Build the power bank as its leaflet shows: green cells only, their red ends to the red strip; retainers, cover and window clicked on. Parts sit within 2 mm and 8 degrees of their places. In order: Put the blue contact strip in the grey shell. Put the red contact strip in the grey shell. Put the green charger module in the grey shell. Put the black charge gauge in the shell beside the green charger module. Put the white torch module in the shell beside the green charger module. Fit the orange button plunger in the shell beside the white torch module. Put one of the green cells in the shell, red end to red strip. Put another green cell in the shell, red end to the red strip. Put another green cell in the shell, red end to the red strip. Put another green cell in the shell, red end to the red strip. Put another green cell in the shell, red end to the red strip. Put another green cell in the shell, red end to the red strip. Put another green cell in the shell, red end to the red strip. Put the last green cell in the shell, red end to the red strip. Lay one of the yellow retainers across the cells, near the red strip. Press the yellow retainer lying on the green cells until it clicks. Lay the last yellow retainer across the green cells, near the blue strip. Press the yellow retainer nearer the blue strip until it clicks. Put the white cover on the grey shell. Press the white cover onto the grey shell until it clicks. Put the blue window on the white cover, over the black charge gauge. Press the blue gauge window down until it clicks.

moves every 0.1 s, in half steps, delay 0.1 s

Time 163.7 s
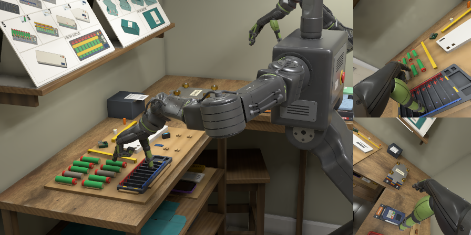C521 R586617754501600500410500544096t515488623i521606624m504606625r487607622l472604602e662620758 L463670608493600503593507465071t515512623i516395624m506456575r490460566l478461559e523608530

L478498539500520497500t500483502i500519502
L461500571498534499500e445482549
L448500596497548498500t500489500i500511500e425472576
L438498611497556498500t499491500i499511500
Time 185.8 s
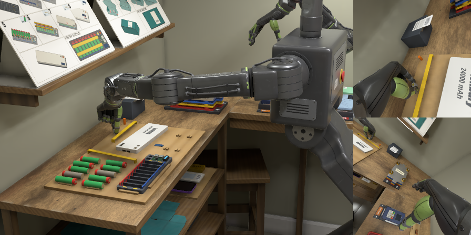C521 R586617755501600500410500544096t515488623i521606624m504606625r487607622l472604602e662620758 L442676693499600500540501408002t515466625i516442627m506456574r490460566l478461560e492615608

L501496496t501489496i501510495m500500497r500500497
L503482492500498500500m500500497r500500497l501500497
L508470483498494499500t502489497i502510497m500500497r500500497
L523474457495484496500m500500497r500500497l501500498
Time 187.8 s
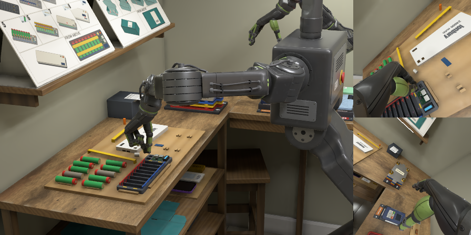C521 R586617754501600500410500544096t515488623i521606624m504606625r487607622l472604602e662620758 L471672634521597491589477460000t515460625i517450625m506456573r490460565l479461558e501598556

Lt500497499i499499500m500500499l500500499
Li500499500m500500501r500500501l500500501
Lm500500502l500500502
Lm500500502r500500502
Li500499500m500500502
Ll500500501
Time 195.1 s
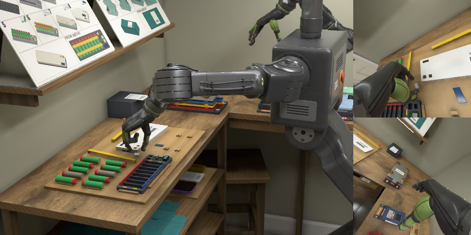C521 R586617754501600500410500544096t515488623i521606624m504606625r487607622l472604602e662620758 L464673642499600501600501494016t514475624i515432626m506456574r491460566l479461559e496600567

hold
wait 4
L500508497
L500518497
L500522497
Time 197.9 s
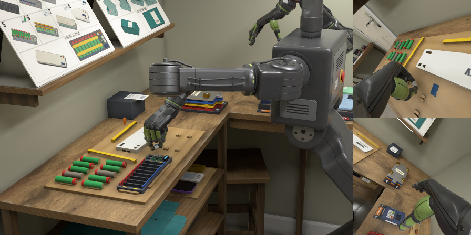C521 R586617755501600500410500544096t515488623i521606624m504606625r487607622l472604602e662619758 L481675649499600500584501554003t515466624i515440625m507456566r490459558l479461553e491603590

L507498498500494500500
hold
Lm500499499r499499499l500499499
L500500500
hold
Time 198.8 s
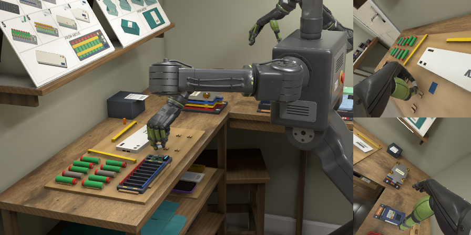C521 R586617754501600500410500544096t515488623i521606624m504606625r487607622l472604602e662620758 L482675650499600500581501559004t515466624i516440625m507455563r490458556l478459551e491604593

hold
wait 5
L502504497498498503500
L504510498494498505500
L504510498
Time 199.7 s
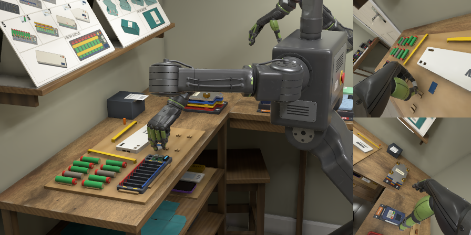C521 R586617754501600500410500544096t515488623i521606624m504606625r487607622l472604602e662620758 L482676650498600499580503560004t515466624i516440625m507455563r490458556l478459551e491604594

L503506500
L502506497
L501504498
hold
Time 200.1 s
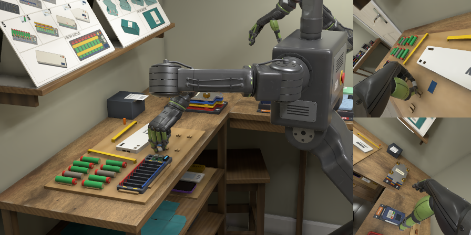C521 R586617754501600500410500544096t515488623i521606624m504606625r487607622l472604602e662620758 L483678649497600497580504560003t515465624i515439626m507455563r490458556l478459551e491605596

hold
L498498496500496500500
L492496494500492500500
L487498490500490500500
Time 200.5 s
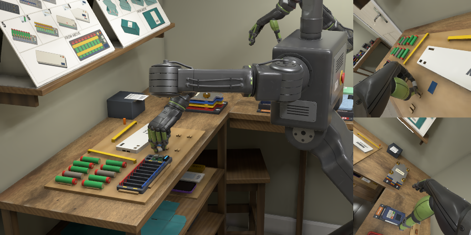C521 R586617755501600500410500544096t515488623i521606624m504606625r487607622l472604602e662620758 L482677649497600497579504561004t515466624i515439626m507455563r490458556l478459551e491605596

L487500490500488500500
L490502493
Lt501494498i501507498r500499499l500499500
Lt500498499i500502499r500499500l500499500
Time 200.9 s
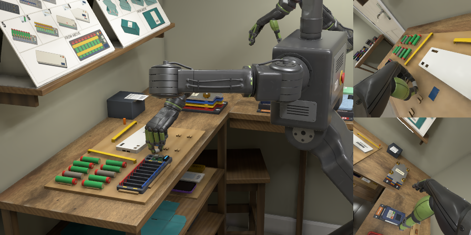C521 R586617754501600500410500544096t515488623i521606624m504606625r487607622l472604602e662620758 L480677648497600497575504566004t515466624i515440625m507455563r490458556l478459551e491606595

Lt500501500i500499500r500501500l500501500
Lt500503500i499497500r500501500l500501500
Lt501504500i500496500
hold
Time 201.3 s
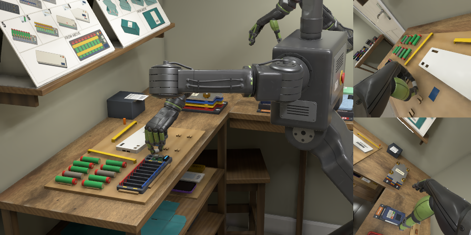C521 R586617754501600500410500544096t515488623i521606624m504606625r487607622l472604602e662620758 L480678648497600497575504566007t515468624i515437626m507455563r490458556l478459551e491606595

Li500498500
Lt501504501
L500498500t500504501
L500484500
L501470498t500504501e502468501
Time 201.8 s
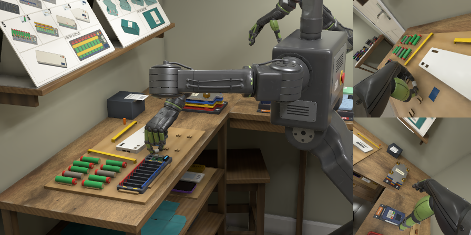C521 R586617754501600500410500544096t515488623i521606624m504606625r487607622l472604602e662620758 L480677648497600497575504566011t515471624i515434626m507455563r490458556l478459551e491606595

L501462498t500501500m500502503r500501502l501500502e503452502
L501464498m500501503r500501506l501501503e503464502
L500478497t500499500m500501507r500500505l501502504
Lr500500503l501501505
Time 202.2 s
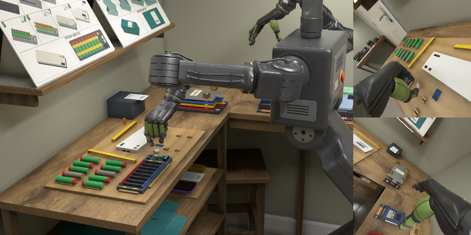C521 R586617755501600500410500544096t515488623i521606624m504606625r487607622l472604602e662620758 L480670648497600497575505566012t515472624i515434626m507456566r490460560l478460554e491599595

L500498497r500500502
Lm499500502r500500502l500499503
Lm499500502r500500502l500500502
Lm500500502r500500502
Lm500500502r500500502
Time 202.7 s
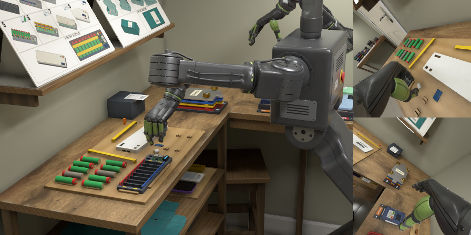C521 R586617755501600500410500544096t515488623i521606624m504606625r487607622l472604602e662620758 L480670648497600497575504566011t515472624i515434626m506457572r490459565l478461559e491598595

L501498496m500500502
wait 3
Lt500501500i500498500
Lt500510502i499489502
Lt499524502i499475501
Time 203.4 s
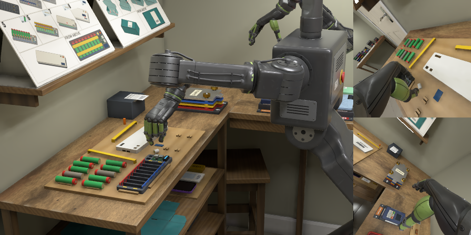C521 R586617754501600500410500544096t515488623i521606624m504606625r487607622l472604602e662620758 L480670648497600497575504566013t515473625i515432626m506457574r490459566l478461559e491598595

Lt500533499i500467498
Lt500529496i501474496
Li501486497
Lt500508498
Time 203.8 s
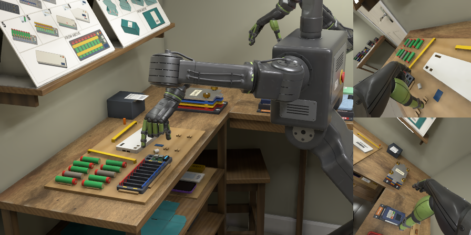C521 R586617754501600500410500544096t515488623i521606624m504606625r487607622l472604602e662620758 L480670648497600497575504566065t515507624i515397624m506457574r490459566l478461559e491598595

hold
hold
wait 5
L500498497502508501500t500485502i500509502
L500498497505518504500t501483500i500511502
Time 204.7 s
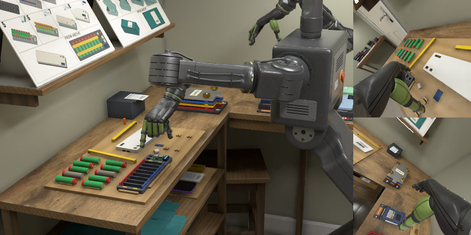C521 R586617755501600500410500544096t515488623i521606624m504606625r487607622l472604602e662620758 L480670648497600497575504566071t515512623i515395624m506457574r490459566l478461559e491598595

L501498496511534506500t500485496i500515497
L500498493515548506500t500489490i500511494
L500498493518554506500t500489484i500513484e510492424
L499500494519558504500t501489487i501511485
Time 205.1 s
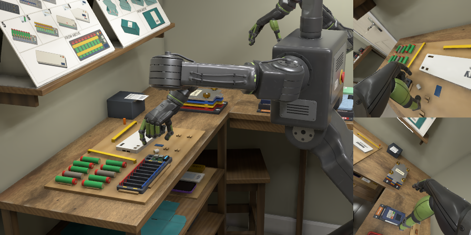C521 R586617755501600500410500544096t515488623i521606624m504606625r487607622l472604602e662620758 L480670648493600506591504542040t515490617i515414620m506457574r490459566l478461559e492598586

L499500494520558503500t501488492i501510490
L498498493519558502500t501490497i501510497
L495498494518558499500t501496500i501505500e535506404
L494500495520558497500i500505500
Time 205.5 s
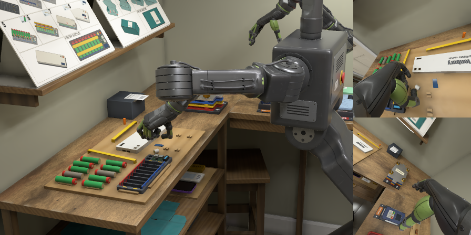C521 R586617754500600500410500544096t515488623i521606624m504606625r487607622l472604602e662620758 L479670647497598522600503500018t517476606i517429608m506457574r490459566l479461559e496599567

L495500496519558494500t500501500i500504500
L495502494519558492500
L492500497517554490500t500497500i500502500
L492502497516550489500t500496500e517500478
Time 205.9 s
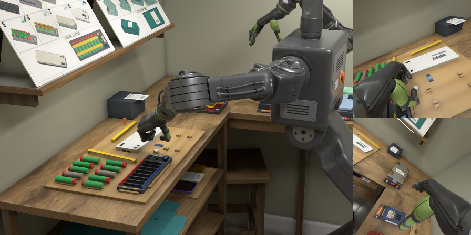C521 R586617754501600500410500544096t515488623i521606624m504606625r487607622l472604602e662620758 L479670647514594532591501458017t517477606i517433608m506457574r490459566l479461559e505600550

L493508500514544491500t500499499i500502499
L493518500510536493500t500498499i501504499m500500498r500500498l500500498
L493524500506530495500t500500499i500501500m500499500r500501500l501500500e492516507
L496530499506528495500t500497499i500502499m500500499r500500499l501500499e494544501
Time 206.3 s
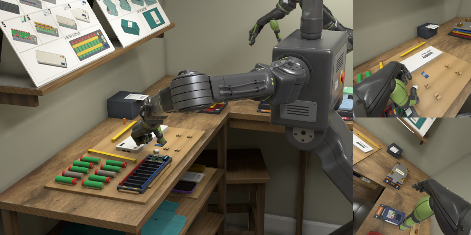C521 R586617754501600500410500544096t515488623i521606624m504606625r487607622l472604602e662620758 L478673647529590533574500433012t517473606i518436607m506457573r490459565l478461558e506600548

L497526498506526495500t501499501i500498501m500500501r500500502l500500501e497552498
L498516499506524495500m500500501r500500501l500500501
L500506500504516495500
hold
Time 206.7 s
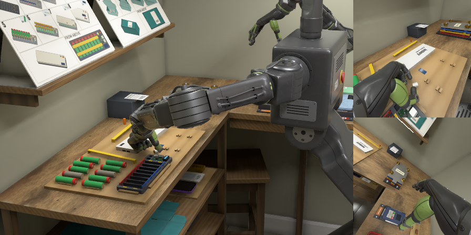C521 R586617754501600500410500544096t515488623i521606624m504606625r487607622l472604602e662620758 L478677647539587531561500421011t518472606i518434608m506457574r490460566l479461559e505609548

hold
hold
L501500498
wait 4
L503508502
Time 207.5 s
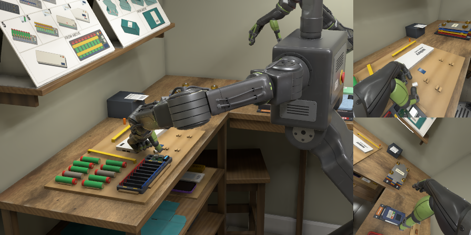C521 R586617754501600500410500544096t515488623i521606624m504606625r487607622l472604602e662620758 L478678647540587530560500420012t518472607i518434608m506457574r490460566l479461559e505610549

L506516505
L508520506
L508518506502500501500t500495500i500505500
hold
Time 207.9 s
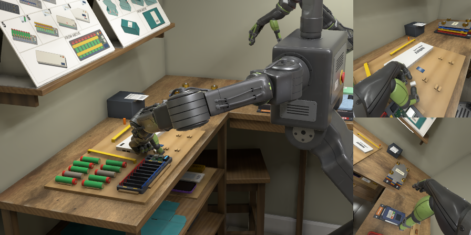C521 R586617754501600500410500544096t515488623i521606624m504606625r487607622l472604602e662620758 L479681648540587530560500420011t518472607i518434608m506457574r490460566l479461559e504611550

L503502500i501505500
Lt499498500i500505500
Li500505500
Lt499498500i500506500
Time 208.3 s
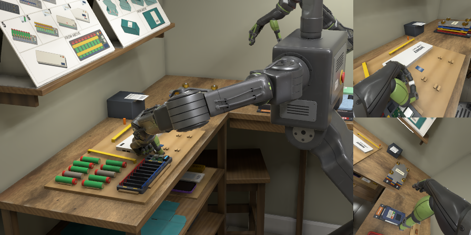C521 R586617754501600500410500544096t515488623i521606624m504606625r487607622l472604602e662620758 L480682648539587531560501420003t518467607i518441608m506457574r490460566l479461559e504612550

Lt500501499i500502499
Lt501498498i501503498m500500498r500500498l500500498
L501498498499502502500m500500497r500500497
L500486500494500508500t500496498i500503498m500500497r500500497l501500497
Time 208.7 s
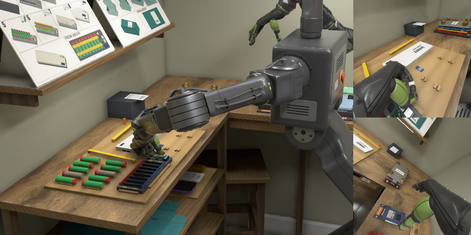C521 R586617754501600500410500544096t515488623i521606624m504606625r487607622l472604602e662620758 L480682648539587531560501420002t518467606i519443608m506457573r490460565l479461558e504612550

L502472501489500514500m500500497r500500497
L502474501482500524500t500497499i501504498m500500497r500500497l501499498e491440518
L503486500477500530500m500500497r500500497l500500498e489434524
L503492500475500533500t500497499m500500497l500500498e492462521
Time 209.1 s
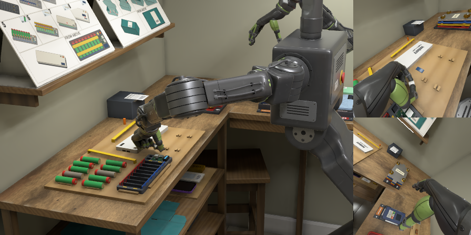C521 R586617754501600500410500544096t515488623i521606624m504606625r487607622l472604602e662620758 L480678648527594521560501420001t518466606i519443608m506456569r490460561l479460555e503604551

L503496500470500540500m500500497r500499498l500499498e492498514
L499498502466500545500
L499496502464498551500
L500500503462498554500m500499499r500499499l500499499
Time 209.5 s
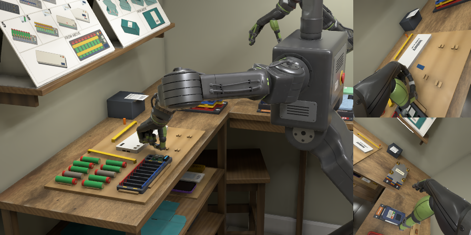C521 R586617754501600500410500544096t515488623i521606624m504606625r487607622l472604602e662620758 L479678647498600498560500420001t518466606i519443608m506456565r490459559l479459553e501600556

L500500503459500557500
L500502503458500556500
L500504500459500554500
L500504497461500551500e478524602
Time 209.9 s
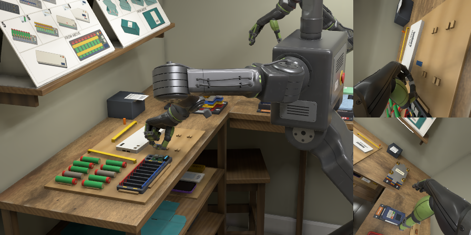C521 R586617754501600500410500544096t515488623i521606624m504606625r487607622l472604602e662620758 L478678647459586470560501420002t518466606i519443608m506455565r490458558l478459552e494600572

L500502497470500540500e488532576
L500502497479498527500
L501502496489498514500
L500498497495500506500
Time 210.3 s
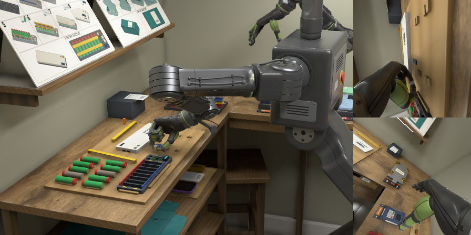C521 R586617755501600500410500544096t515488623i521606624m504606625r487607622l472604602e662620758 L477678646439565455560501420002t518466606i519443608m506455565r490458558l478459552e491606589

hold
hold
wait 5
L500500497
L501506498
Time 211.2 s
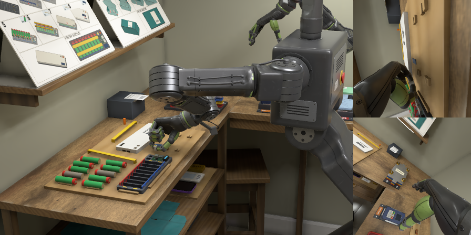C521 R586617754501600500410500544096t515488623i521606624m504606625r487607622l472604602e662620758 L477678646438564454560501420002t518466606i519443608m506455565r490458558l478459552e491606591

L504512498
L503512500t501497498r499499499
L501508498
hold
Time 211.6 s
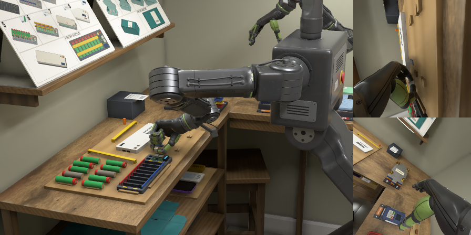C521 R586617754501600500410500544096t515488623i521606624m504606625r487607622l472604602e662620758 L478680646438564454560501420002t518466606i519443608m506455565r490458557l478459552e491608591

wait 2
Lt500498499i500502499
Lt499500500i500501500
Lt500502500i500498500
Lt500505500i500496499
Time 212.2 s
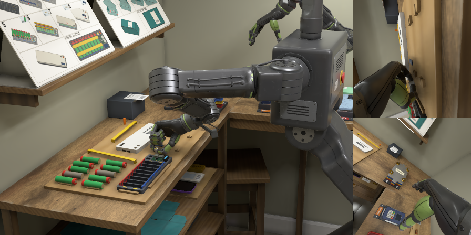C521 R586617754501600500410500544096t515488623i521606624m504606625r487607622l472604602e662620758 L478680646438564454560501420002t518466606i519442608m506455565r490458557l478459552e491608591

Lt500506500i499493499m500501502r500500502l500500502
Lt500503500m500501505r500501504l500502504
Lm500501507l500501503
Lt500499500m500500506r500499503l501502503
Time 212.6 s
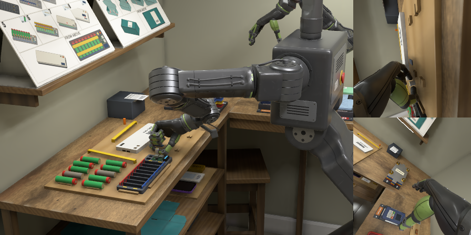C521 R586617754501600500410500544096t515488623i521606624m504606625r487607622l472604602e662620758 L478680646438564454560501420011t518472606i518436607m506456567r490458559l478459554e491608591

L500488497m500500504r500500503l501501503
L500470497r500500502
L501456498m500500501r500500502l500500502
L501452498r500500502
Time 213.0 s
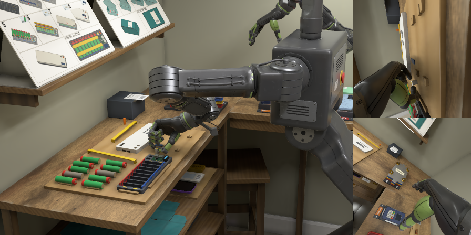C521 R586617754501600500410500544096t515488623i521606624m504606625r487607622l472604602e662620758 L478677646438564454560501420010t518471606i518435607m506457573r490458563l479461558e491606590

L500460500r500501501e502470497
L498480499498500499500r500501501e501482498
Lm500500501e500496500
Lr500501501
